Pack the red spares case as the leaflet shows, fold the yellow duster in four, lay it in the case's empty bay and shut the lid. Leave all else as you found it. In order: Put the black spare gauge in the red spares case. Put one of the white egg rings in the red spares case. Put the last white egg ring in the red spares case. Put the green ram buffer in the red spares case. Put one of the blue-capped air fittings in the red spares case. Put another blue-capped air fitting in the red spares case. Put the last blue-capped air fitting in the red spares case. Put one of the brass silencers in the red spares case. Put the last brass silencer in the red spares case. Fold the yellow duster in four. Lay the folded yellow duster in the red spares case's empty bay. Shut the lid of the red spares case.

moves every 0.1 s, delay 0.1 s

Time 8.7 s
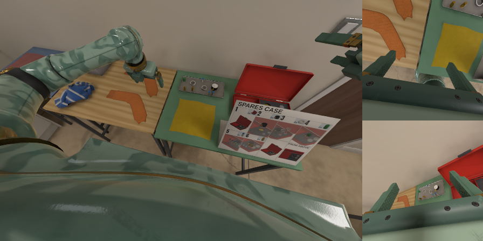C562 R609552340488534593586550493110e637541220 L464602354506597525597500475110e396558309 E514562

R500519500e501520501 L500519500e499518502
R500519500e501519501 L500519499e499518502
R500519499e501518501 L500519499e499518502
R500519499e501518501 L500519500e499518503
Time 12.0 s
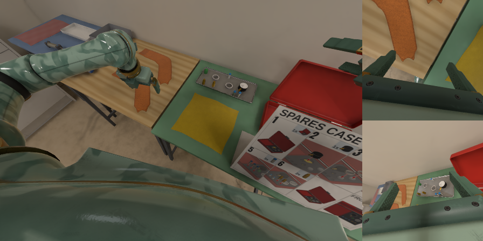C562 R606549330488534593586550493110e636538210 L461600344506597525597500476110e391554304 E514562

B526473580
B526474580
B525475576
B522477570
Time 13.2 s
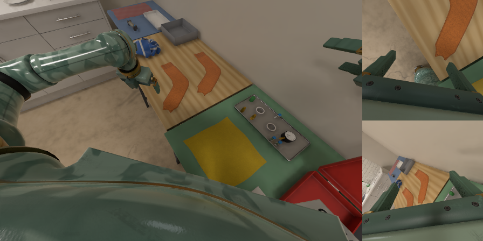C562 R606549330488534593586550493110e636538210 L461600344506597525597500476110e391554304 E514562

hold
hold
hold
hold
hold
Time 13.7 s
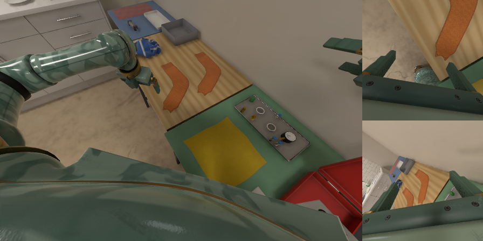C562 R606549330488534593586550493110e636538210 L461600344506597525597500476110e391554304 E514562

E498500
E483497
E456491
E422485
E390479
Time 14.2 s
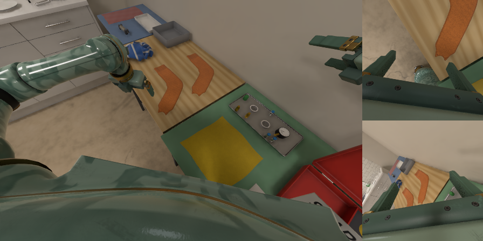C560 R597550339479534592586550501110e638538223 L451600339504597525599500485110e384554293 E509561

E366474
E352471
E347471
E355472
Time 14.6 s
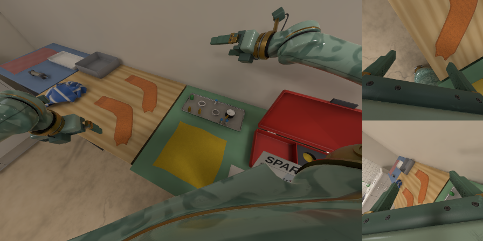C554 R526551372433534566572550547110e623540296 L403602295490597523592500540110e371556220 E477554

E374476
E404481
E439488
hold
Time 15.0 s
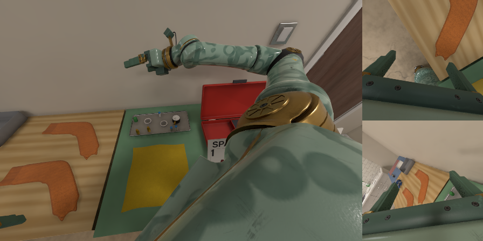C549 R453553365409534525540550577110e575542347 L384604237480597515560500580110e394558156 E447549

hold
hold
hold
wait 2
R505509501498502496497
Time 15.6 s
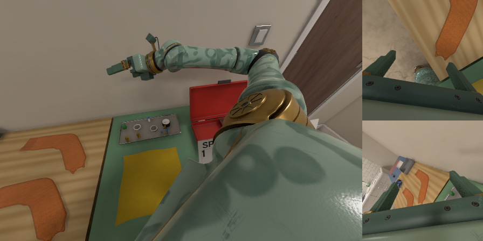C548 R444554361408534518534550579110e567542352 L384604228479597514554500584110e399558149 E443548

R510521503495505491490
R516535505491509486500
R520544506488512482493
R523550506487513479500
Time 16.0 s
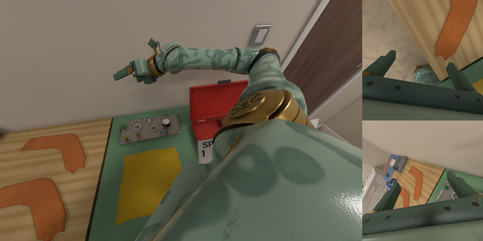C548 R448562363414546522545551573100e567541351 L384604228479597514554500584110e399558149 E443548

R525551506486513478493
R526552506486513477500
R526552505486514477493
R526552505486514477500
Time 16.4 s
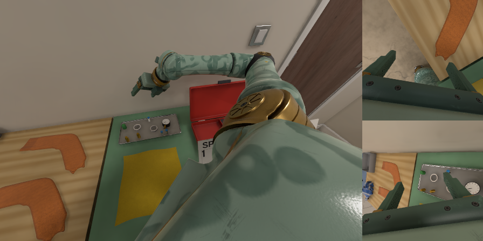C548 R458584365437574524573546551086e565545352 L384604228479597514554500584110e399558149 E443548

R527551505486514477493
R527550504486514477500
R526549503486513477495
R524544503488512479500
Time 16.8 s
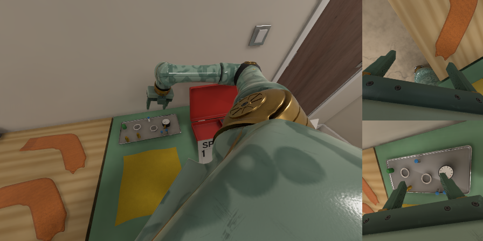C548 R469606367469594516593526526072e558553353 L384604228479597514554500584110e399558149 E443548

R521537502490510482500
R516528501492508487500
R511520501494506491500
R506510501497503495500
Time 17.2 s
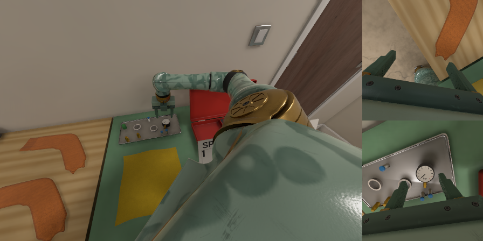C548 R478622368495600503599504510067e551560353 L384604228479597514554500584110e399558149 E443548

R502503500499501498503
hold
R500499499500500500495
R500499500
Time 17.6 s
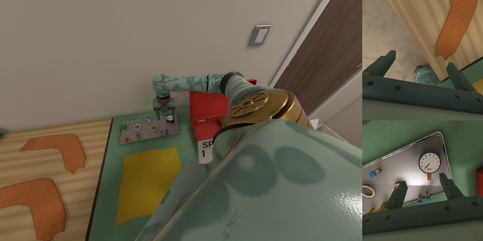C548 R479625369500600500600500506070e549562353 L384604228479597514554500584110e399558149 E443548

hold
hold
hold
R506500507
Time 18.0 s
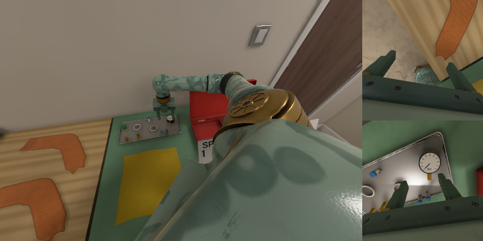C548 R479625369500600500600500507065e549562353 L384604228479597514554500584110e399558149 E443548

R511500515501501500500
R513500518501502500500
R512500515
R507500509500501500500
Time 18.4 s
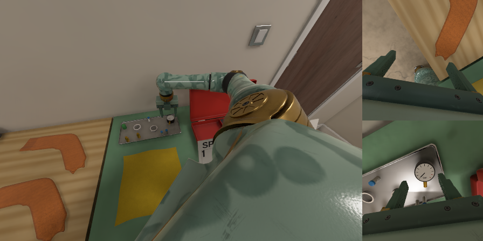C548 R483625374500600500600500505065e551560353 L384604228479597514554500584110e399558149 E443548

hold
hold
hold
R501509500
R500518500
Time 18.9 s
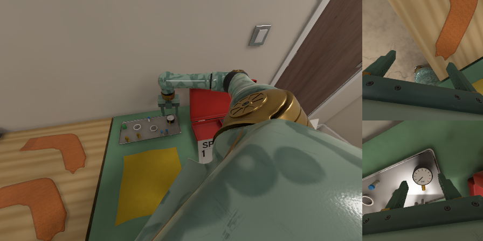C548 R484625376500600500600500504065e552560353 L384604228479597514554500584110e399558149 E443548

R500520500
R500517500
R501510500
hold
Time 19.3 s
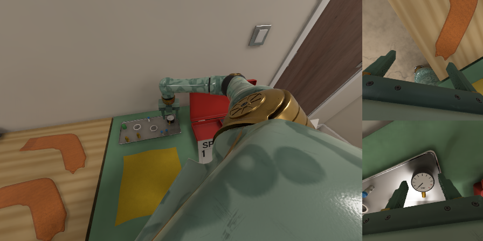C548 R484633376500600500600500504065e551563352 L384604228479597514554500584110e399558149 E443548

hold
R500499500500500500460
R500499500500500500460
R500499500500500500460
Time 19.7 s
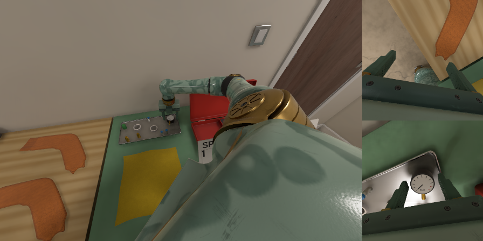C548 R484633376500600500600500504050e551563352 L384604228479597514554500584110e399558149 E443548

R500499500500500500490
R500499500500500500490
R500500499500500500490
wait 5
R500485500
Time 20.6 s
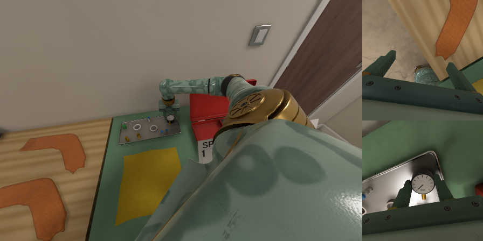C548 R484633376500600500600500504047e551563352 L384604228479597514554500584110e399558149 E443548

R501471499500499500500
R506463491500498500500
R511467479499497500500
R518479466499495500500
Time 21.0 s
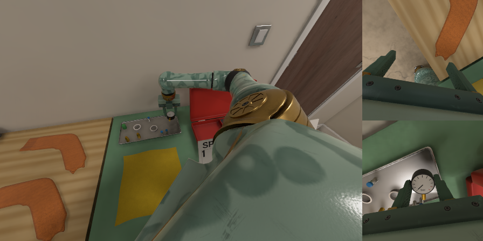C548 R486622373500600501600500506047e554559353 L384604228479597514554500584110e399558149 E443548

R524492456499493500500
R529499453499493500500
R533500455499493500500
R540500464499493500500
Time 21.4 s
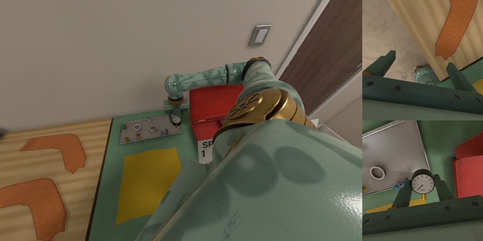C548 R496619356500600501599500516047e565548352 L384604228479597514554500584110e399558149 E443548

R548499476499493500500
R553499491499494500500
R554499504499495499500e521450479
R554500512499496499500e519458477
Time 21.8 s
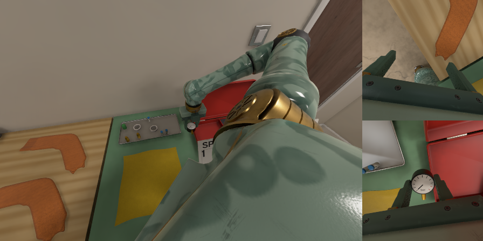C548 R516619349499600500597500525047e576528346 L384604228479597514554500584110e399558149 E443548

R553500515499497500500e515464477
R554499516500497500500e513469477
R554499516500496500500e513475478
R554499516500496500500e511482480
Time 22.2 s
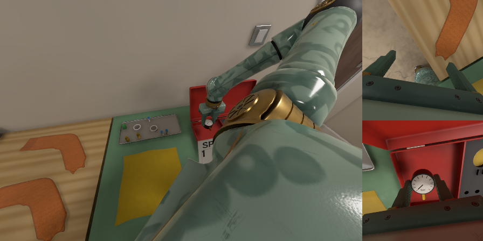C548 R538619355499600500595501530047e583513336 L384604228479597514554500584110e399558149 E443548

R553499516500497499500e511488482
R552499516500497499500
R551500516500496500500
R548504515500496500500
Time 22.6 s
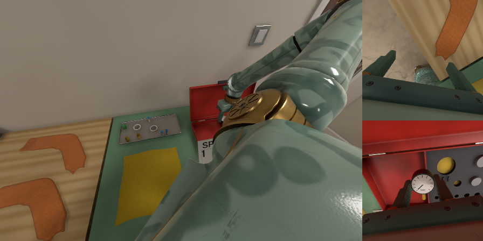C548 R561619362500600499594501535047e588507328 L384604228479597514554500584110e399558149 E443548

R541509512501497499500
R526516508
R509519503500499500500
R501513500
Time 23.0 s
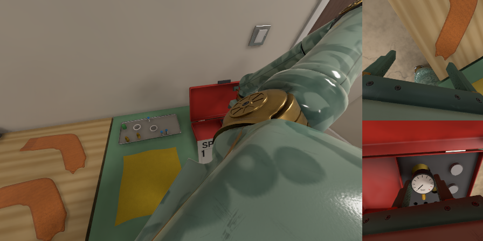C548 R575624366500600500593500538047e592510326 L384604228479597514554500584110e399558149 E443548

hold
hold
hold
R500500500
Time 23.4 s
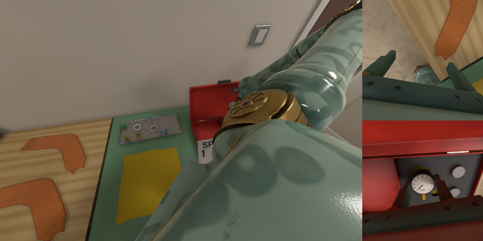C548 R575626366500600500592500538047e591512328 L384604228479597514554500584110e399558149 E443548

R499502500
R497503499500499500500
R497503499
R497503500
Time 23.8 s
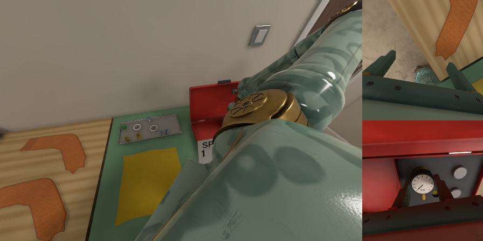C548 R574627366500600500592500539047e591513328 L384604228479597514554500584110e399558149 E443548

R498504500
R499504500
R500504500
R500505499
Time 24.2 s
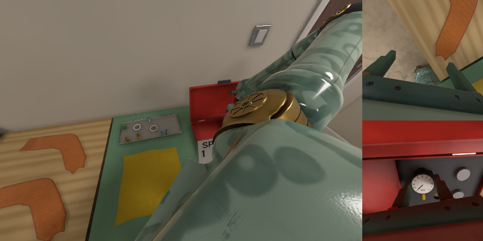C548 R573629366500600500592501539047e590514330 L384604228479597514554500584110e399558149 E443548

R500505499
R500505500
R500505499
R500504499
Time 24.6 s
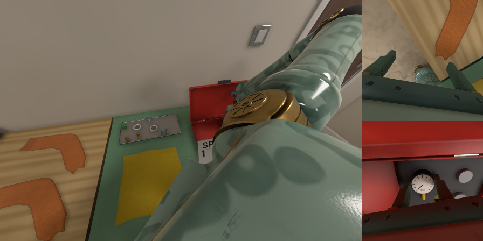C548 R573632366500600500592500539047e590515331 L384604228479597514554500584110e399558149 E443548

hold
hold
hold
R500500499500499500514
R500500499500499500507
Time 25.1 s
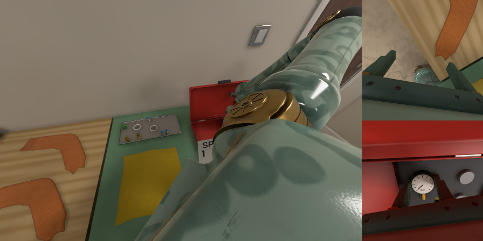C548 R573633366500600500592500539047e590516331 L384604228479597514554500584110e399558149 E443548

hold
hold
R500492500e504497494
R500479500
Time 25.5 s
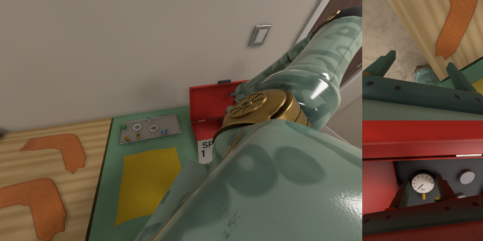C548 R573633366500600500592500540054e590516331 L384604228479597514554500584110e399558149 E443548

R491473498500501500500
R475477495
R461486492500502500500
R453494490500502500500
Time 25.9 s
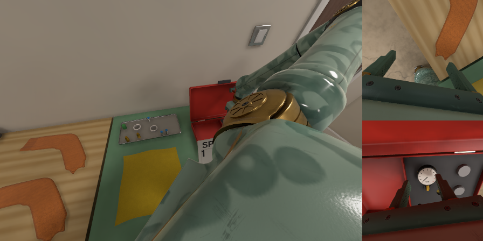C548 R568623365500600500592500539054e590510328 L384604228478597514554500584110e399558149 E443548

R449500489500502500500e489507516
R449502489500503500500
R450501489500503500500
R450501489499502500500
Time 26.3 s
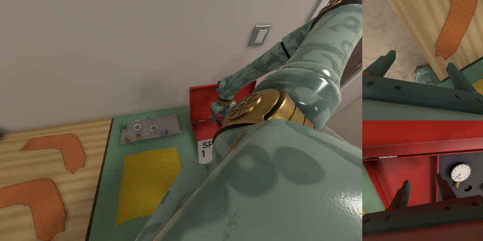C548 R548623361500600500593500536054e586512334 L384604228478597514554500584110e399558149 E443548

R449501489500502500500
R448501490500503500500
R449501490500503500500
R448501491500502501500
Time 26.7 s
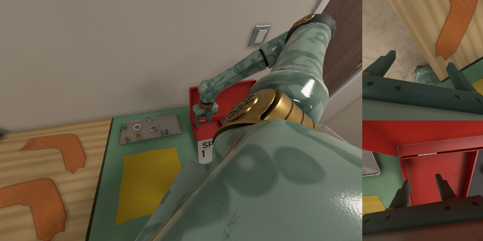C548 R526623356501600500595499532054e580522342 L384604228479597514554500584110e399558149 E443548

R449501493500502501500
R449502496500503500500
R448502498501503500500
R448502501
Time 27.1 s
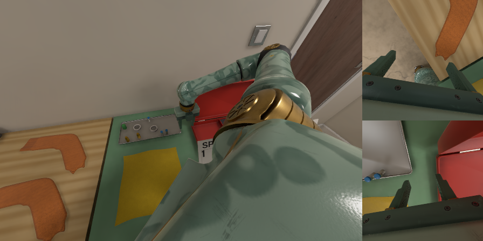C548 R504624353501600500596500529054e571541350 L384604228478597514554500584110e399558149 E443548

R449501505501502501500e459539508
R449502507500502500500e455532507
R448502508500502500500e452528504
R448502508501502500500
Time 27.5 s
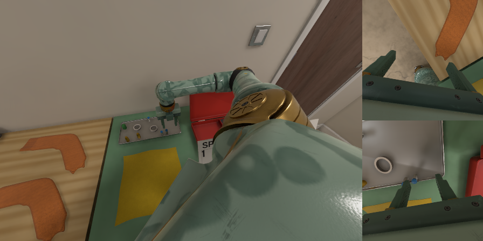C548 R482624355501600500597499525054e553559353 L384604228478597514554500584110e399558149 E443548

R455501507501502501500
R464501506501502501500
R477501504
R491500502
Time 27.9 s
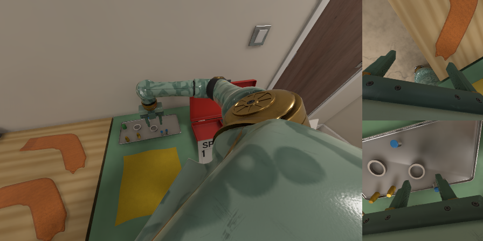C548 R463625358501600499598499522054e535567353 L384604228479597514554500584110e399558149 E443548

hold
hold
hold
hold
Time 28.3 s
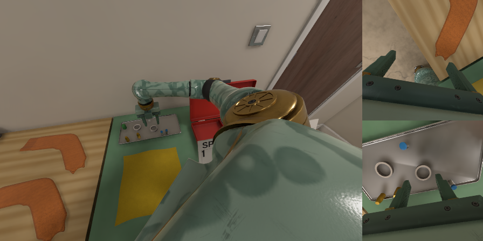C548 R460625358500600500598500522054e532567353 L384604228479597514554500584110e399558149 E443548

R501508501
R502516501
R502521500
R501521500
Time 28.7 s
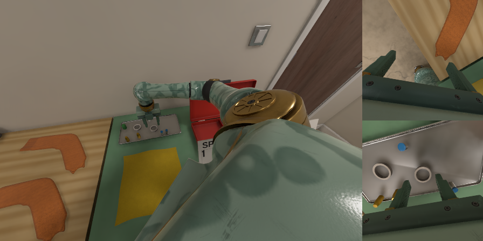C548 R461628359500600500598500522054e533569352 L384604228479597514554500584110e399558149 E443548

R500518500
R500513500
R500507499
hold
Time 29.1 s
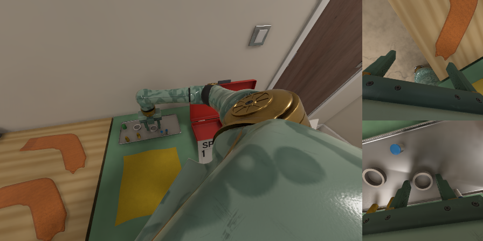C548 R461636359500600500598500522054e532572351 L384604228479597514554500584110e399558149 E443548

hold
R501499500500500500460
R501499500500500500460
R500499500500500500460
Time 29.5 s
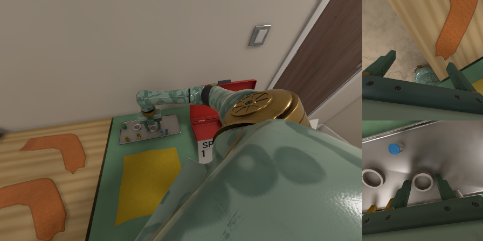C548 R461637359500600500598500522043e532572351 L384604228479597514554500584110e399558149 E443548

R500499500500500500490
R500500500500500500490
R500500500500500500490
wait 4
R501484500
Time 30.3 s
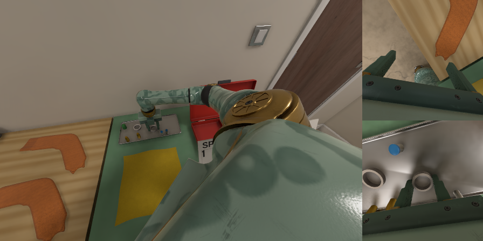C548 R461637359500600500598500522041e532572351 L384604228479597514554500584110e399558149 E443548

R502469499
R511462498
R523464496
R539473494
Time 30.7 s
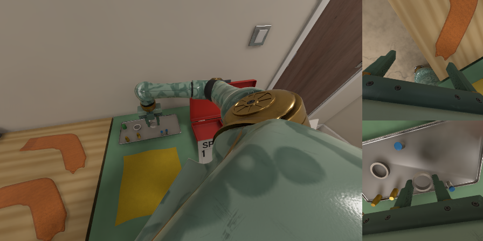C548 R464625358500600501598500522041e535567353 L384604228479597514554500584110e399558149 E443548

R550482492
R555488491
R556489491
R557490493
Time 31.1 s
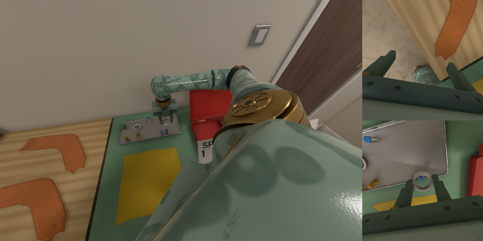C548 R484617355500600501598500522041e553556354 L384604228479597514554500584110e399558149 E443548

R558492496499501500500
R558495500
R558497503
R557500506
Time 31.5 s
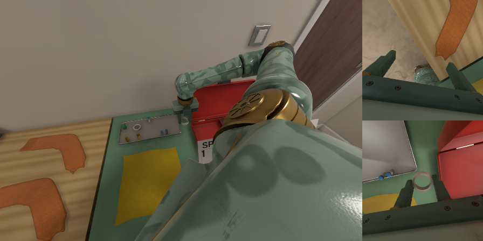C548 R507615354499600501598500521041e573536348 L384604228479597514554500584110e399558149 E443548

R556503509
R556504511499500500500
R556504513e517474476
R556504513e515481478
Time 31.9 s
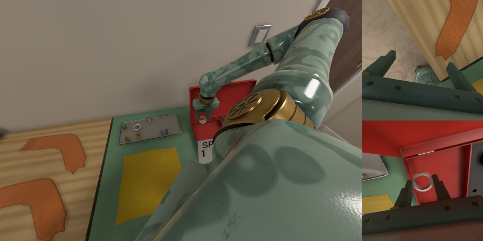C548 R531616358499600500598501521041e583518338 L384604228479597514554500584110e399558149 E443548

R554505512e514487480
R555505512
R555505512
R555504512
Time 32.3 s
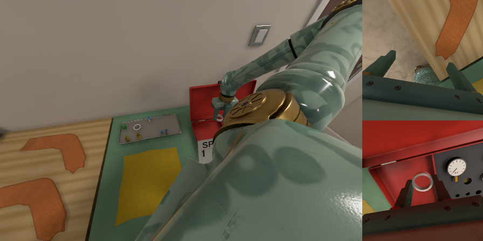C548 R554619363499600500598501521041e589511329 L384604228479597514554500584110e399558149 E443548

R555504512
R556505512
R555505512e513511488
R553507511
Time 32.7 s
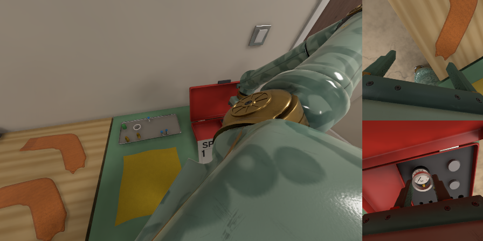C548 R578621369499600500598501521041e594511324 L384604228479597514554500584110e399558149 E443548

R546510510
R529515507
R514519503
R503514501
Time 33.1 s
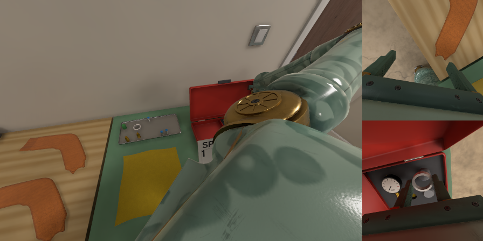C548 R594626372499600500598501521041e598518322 L384604228479597514554500584110e399558149 E443548

hold
R500500500
hold
hold
R500502500
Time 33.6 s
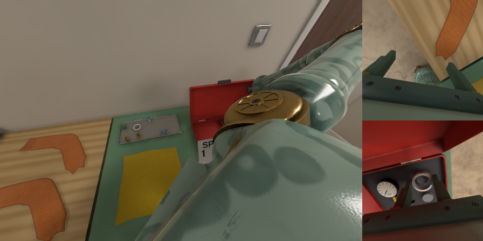C548 R594629372500600500598500521041e597520323 L384604228479597514554500584110e399558149 E443548

R501503499
R501504499
R501504500
R500505500
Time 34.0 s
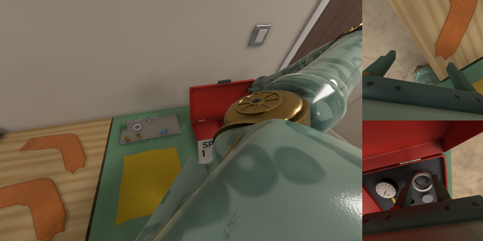C548 R595630372500600500598500521041e597521324 L384604228479597514554500584110e399558149 E443548

R500505500
R500504500
R500504500
hold
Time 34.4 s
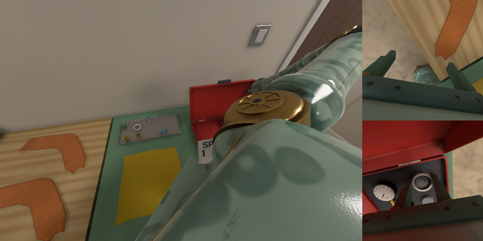C548 R595632372500600500598500521041e597522325 L384604228479597514554500584110e399558149 E443548

hold
hold
R500500499500500500515
R500500499500500500506
